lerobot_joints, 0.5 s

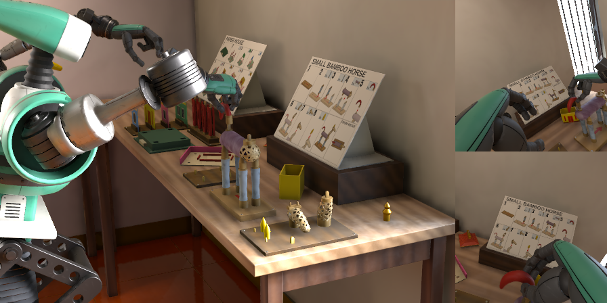R joints 132 30 -104 112 53 -60 110, 575 52 248, 33 40 -85, 94 -10 32, 11, tips 15 32 124, 23 59 124, 6 56 125, -10 42 56, -22 41 52. L joints 77 114 -34 124 136 -44 3, 432 286 363, 30 -47 -83, -87 22 -44, 39, tips 15 -20 124, 24 -74 125, 6 -74 125, -10 -41 66, -21 -39 60. Torso joints 164. Base. Camera -84 -1596 635, 36 89 -28, 93 -38 -3
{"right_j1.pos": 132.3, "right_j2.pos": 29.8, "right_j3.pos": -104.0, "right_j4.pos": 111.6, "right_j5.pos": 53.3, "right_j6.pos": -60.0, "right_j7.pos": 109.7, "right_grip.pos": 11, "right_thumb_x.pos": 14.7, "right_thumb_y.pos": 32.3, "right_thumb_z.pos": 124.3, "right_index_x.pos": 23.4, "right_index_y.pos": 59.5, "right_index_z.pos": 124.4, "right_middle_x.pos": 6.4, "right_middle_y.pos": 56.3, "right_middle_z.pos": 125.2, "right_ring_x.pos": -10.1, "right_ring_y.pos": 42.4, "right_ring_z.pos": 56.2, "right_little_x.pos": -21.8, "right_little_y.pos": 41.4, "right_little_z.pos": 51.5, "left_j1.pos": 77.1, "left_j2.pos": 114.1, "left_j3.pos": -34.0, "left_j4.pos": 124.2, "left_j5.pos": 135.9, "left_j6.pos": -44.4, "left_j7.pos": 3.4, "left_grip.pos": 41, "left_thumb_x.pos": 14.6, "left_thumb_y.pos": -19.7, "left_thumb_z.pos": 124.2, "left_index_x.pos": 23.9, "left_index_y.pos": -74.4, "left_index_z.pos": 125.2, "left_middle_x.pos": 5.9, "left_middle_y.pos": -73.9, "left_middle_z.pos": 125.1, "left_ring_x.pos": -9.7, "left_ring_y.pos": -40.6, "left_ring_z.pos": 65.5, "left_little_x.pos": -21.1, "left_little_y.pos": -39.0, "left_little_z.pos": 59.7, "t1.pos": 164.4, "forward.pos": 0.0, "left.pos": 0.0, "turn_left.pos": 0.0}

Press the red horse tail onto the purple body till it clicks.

{"right_j1.pos": 131.3, "right_j2.pos": 29.8, "right_j3.pos": -104.4, "right_j4.pos": 112.1, "right_j5.pos": 51.9, "right_j6.pos": -60.0, "right_j7.pos": 110.6, "right_grip.pos": 0, "right_thumb_x.pos": 13.5, "right_thumb_y.pos": 38.5, "right_thumb_z.pos": 122.8, "right_index_x.pos": 23.2, "right_index_y.pos": 58.2, "right_index_z.pos": 124.0, "right_middle_x.pos": 5.8, "right_middle_y.pos": 51.9, "right_middle_z.pos": 123.0, "right_ring_x.pos": -10.5, "right_ring_y.pos": 41.9, "right_ring_z.pos": 56.6, "right_little_x.pos": -21.2, "right_little_y.pos": 40.6, "right_little_z.pos": 52.4, "left_j1.pos": 77.1, "left_j2.pos": 114.1, "left_j3.pos": -34.0, "left_j4.pos": 124.2, "left_j5.pos": 135.9, "left_j6.pos": -44.4, "left_j7.pos": 3.4, "left_grip.pos": 41, "left_thumb_x.pos": 14.5, "left_thumb_y.pos": -19.6, "left_thumb_z.pos": 124.3, "left_index_x.pos": 23.8, "left_index_y.pos": -74.5, "left_index_z.pos": 125.2, "left_middle_x.pos": 5.9, "left_middle_y.pos": -73.2, "left_middle_z.pos": 125.1, "left_ring_x.pos": -9.7, "left_ring_y.pos": -40.6, "left_ring_z.pos": 65.3, "left_little_x.pos": -20.8, "left_little_y.pos": -39.0, "left_little_z.pos": 59.7, "t1.pos": 164.4, "forward.pos": -0.2, "left.pos": 0.0, "turn_left.pos": 0.0}
